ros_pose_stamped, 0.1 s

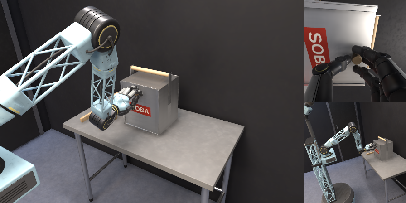R 852 -2 989, 100 -2 3, -3 0 100, 27, tips 0 -22 175, 30 -1 174, 0 28 178, -30 4 174. Base. Camera -97 -707 1561, 75 47 -46, 52 -85 -2
pose: {position: {x: 0.8524, y: -0.0023, z: 0.9895}, orientation: {x: 0.497, y: 0.486, z: 0.504, w: 0.513}}
gripper: {position: 0.0267}
thumb: {thumb_x: 0.0000, thumb_y: -0.0223, thumb_z: 0.1753}
index: {index_x: 0.0303, index_y: -0.0005, index_z: 0.1740}
middle: {middle_x: 0.0000, middle_y: 0.0277, middle_z: 0.1783}
ring: {ring_x: -0.0303, ring_y: 0.0036, ring_z: 0.1742}
base: {forward: 0.0000, left: 0.0000, turn_left: 0.000}

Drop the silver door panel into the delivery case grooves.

pose: {position: {x: 0.8417, y: -0.0018, z: 0.9897}, orientation: {x: 0.496, y: 0.486, z: 0.504, w: 0.513}}
gripper: {position: 0.0460}
thumb: {thumb_x: 0.0000, thumb_y: -0.0345, thumb_z: 0.1753}
index: {index_x: 0.0303, index_y: 0.0189, index_z: 0.1767}
middle: {middle_x: 0.0000, middle_y: 0.0375, middle_z: 0.1778}
ring: {ring_x: -0.0303, ring_y: 0.0260, ring_z: 0.1774}
